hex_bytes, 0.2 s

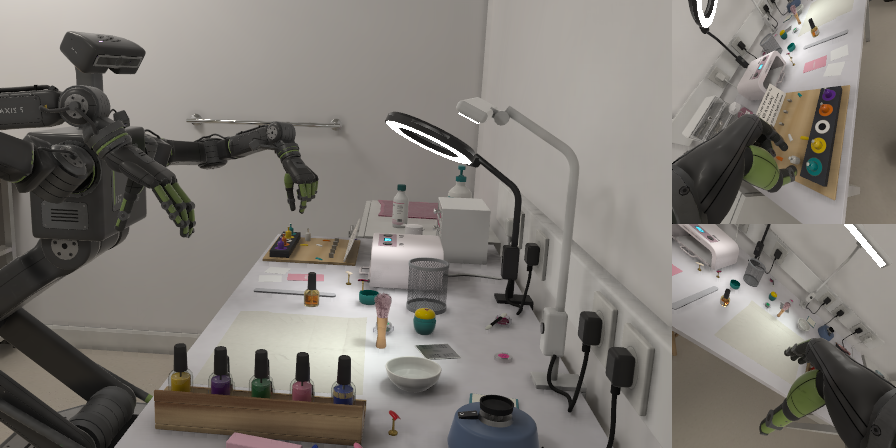R -296 252 1116, 0 100 0, 100 0 -9, 96, tips 15 -12 123, 21 106 124, 4 106 125, -13 107 122, -28 104 102. L -96 354 1861, 1 100 1, -62 0 78, 14, tips 15 -27 124, 15 -67 125, 6 -43 74, -10 -41 66, -21 -39 59. Base. Camera 455, 1 21 98, 100 -3 0

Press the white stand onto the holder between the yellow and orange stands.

80080080080080080000080080080080080080080080080080080080080080080075876C84A8047FE9A0DAF800800800800800800800800800800800800800800800800800800
